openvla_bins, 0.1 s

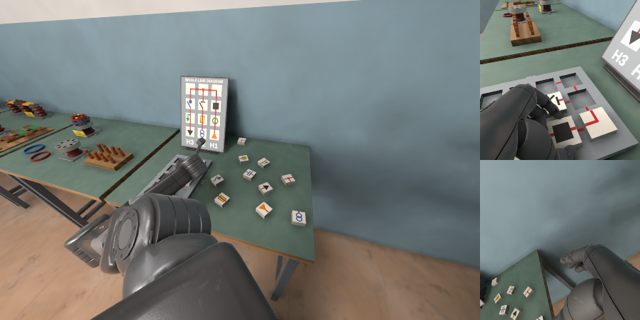R 418 56 185, -64 -3 77, 75 -28 60, 96, tips 15 -12 123, 21 106 124, 4 106 125, -13 107 122, -28 104 102. L -218 47 750, 17 29 94, 96 17 -23, 25, tips 15 -19 124, 15 -72 125, 7 -45 63, -10 -42 56, -22 -41 51. Base. Head 57 39. Camera 547, -3 -76 -64

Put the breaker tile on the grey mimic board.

128 128 128 128 128 128 255 128 128 128 128 128 128 128 128 128 128 128 128 128 128 128 128 128 128 128 128 128 26 128 128 128 128 128 128 128 128 128 128 128 128 128 128 128 128 128 128 128 128
